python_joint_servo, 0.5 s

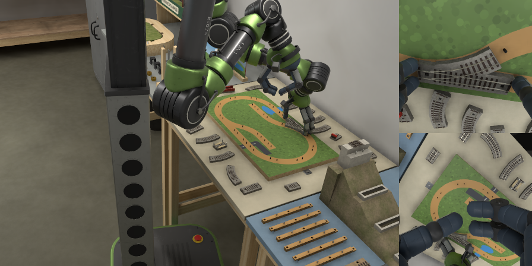R joints -40 -22 142 -38 -101 -124, 305 -121 1127, 0 0 -100, -87 50 0, 5, tips 0 -11 129, 12 10 131, -12 10 131. L joints -27 15 63 -30 -103 -41, 489 85 885, 11 2 -99, -34 94 -2, 105, tips 0 62 145, 12 -59 146, -12 -61 147. Torso joints 831. Base. Camera -113 -1082 1663, 17 82 -55, 98 -17 4
right.servo_j([-0.702, -0.382, 2.479, -0.666, -1.762, -2.165])
right.gripper.move(0.005)
right.move_thumb(0.000, -0.011, 0.129)
right.move_index(0.012, 0.010, 0.131)
right.move_middle(-0.012, 0.010, 0.131)
left.servo_j([-0.467, 0.256, 1.094, -0.526, -1.796, -0.714])
left.gripper.move(0.105)
left.move_thumb(0.000, 0.062, 0.145)
left.move_index(0.012, -0.059, 0.146)
left.move_middle(-0.012, -0.061, 0.147)
torso.move(0.831)
base.move(0.000, 0.000, 0.000)

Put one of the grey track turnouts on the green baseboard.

right.move_thumb(0.000, -0.012, 0.129)
right.move_index(0.012, 0.010, 0.130)
right.move_middle(-0.012, 0.010, 0.130)
left.servo_j([-0.465, 0.245, 1.138, -0.531, -1.821, -0.733])
left.gripper.move(0.109)
left.move_thumb(0.000, 0.065, 0.145)
left.move_index(0.012, -0.062, 0.146)
left.move_middle(-0.012, -0.063, 0.147)
